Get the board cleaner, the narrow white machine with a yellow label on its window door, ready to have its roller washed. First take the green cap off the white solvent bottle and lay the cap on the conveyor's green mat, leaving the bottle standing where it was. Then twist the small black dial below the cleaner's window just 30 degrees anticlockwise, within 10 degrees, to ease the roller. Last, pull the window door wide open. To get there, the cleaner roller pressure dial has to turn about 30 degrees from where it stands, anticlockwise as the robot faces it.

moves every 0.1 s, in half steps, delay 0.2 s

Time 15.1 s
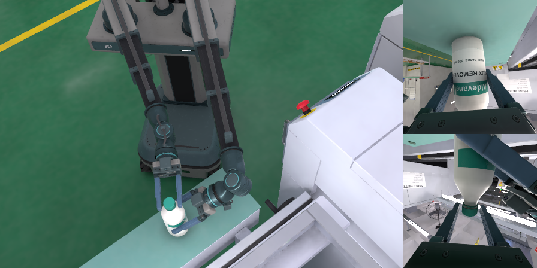C556 R451778373506500400600500506048e438778459 L447808377415548477526500403069e496778416

hold
hold
R497496503499500498460
R497496503499500498460
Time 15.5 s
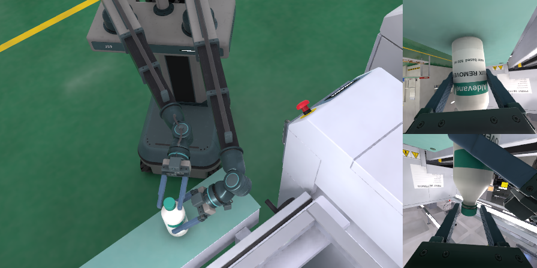C556 R450778373487500401599501487048e449778458 L447808377415548477526500403069e496778416

R499494502500500500460
hold
hold
R499496502500500500464
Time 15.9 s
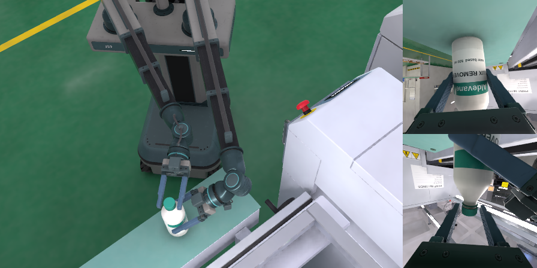C556 R450778373487500401599500487048e449778458 L447808377415548477526500403069e496778416

R499496502
hold
hold
hold
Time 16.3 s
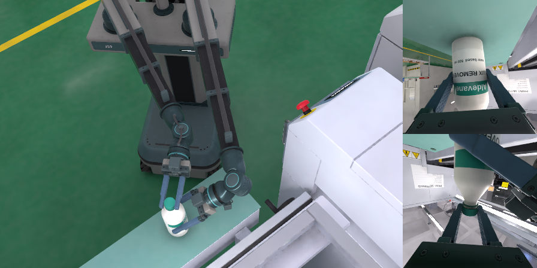C556 R450778373486500401599500486033e449778458 L447808377415548477526500403069e496778416

hold
hold
R501496502500484500500
R502496501500466500500
